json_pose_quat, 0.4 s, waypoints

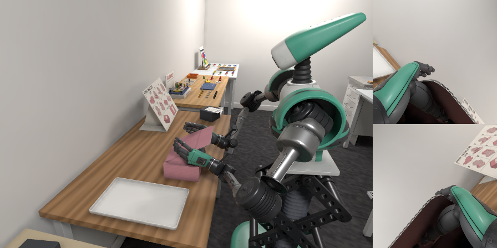R 476 -55 946, 62 75 23, 69 -66 30, 96, tips 13 -15 122, 21 104 125, 3 105 125, -12 105 122, -26 103 103. L 473 56 949, 62 -75 23, -70 -66 -28, 96, tips 11 15 122, 21 -105 124, 4 -105 125, -12 -106 122, -26 -104 102. Base. Camera 253 954 1437, 23 -89 -40, -97 -25 1
{"right": {"position": [0.476, -0.055, 0.946], "rotation": [0.219, -0.511, -0.350, -0.754], "gripper": 0.096, "thumb": [0.013, -0.015, 0.122], "index": [0.021, 0.104, 0.125], "middle": [0.003, 0.105, 0.125], "ring": [-0.012, 0.105, 0.122], "little": [-0.026, 0.103, 0.103]}, "left": {"position": [0.473, 0.056, 0.949], "rotation": [0.227, 0.516, -0.345, 0.750], "gripper": 0.096, "thumb": [0.011, 0.015, 0.122], "index": [0.021, -0.105, 0.124], "middle": [0.004, -0.105, 0.125], "ring": [-0.012, -0.106, 0.122], "little": [-0.026, -0.104, 0.102]}, "base": [0.000, 0.000, 0.000]}

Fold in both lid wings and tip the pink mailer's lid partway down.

{"right": {"position": [0.478, -0.051, 0.948], "rotation": [0.228, -0.514, -0.340, -0.753], "thumb": [0.015, -0.006, 0.125], "index": [0.021, 0.102, 0.126], "middle": [0.004, 0.104, 0.126], "ring": [-0.012, 0.100, 0.122], "little": [-0.030, 0.102, 0.103]}, "left": {"position": [0.475, 0.052, 0.952], "rotation": [0.236, 0.518, -0.332, 0.752], "thumb": [0.019, 0.007, 0.125], "index": [0.022, -0.104, 0.125], "middle": [0.004, -0.104, 0.125], "ring": [-0.012, -0.104, 0.122], "little": [-0.031, -0.105, 0.101]}, "base": [0.001, 0.000, 0.000]}
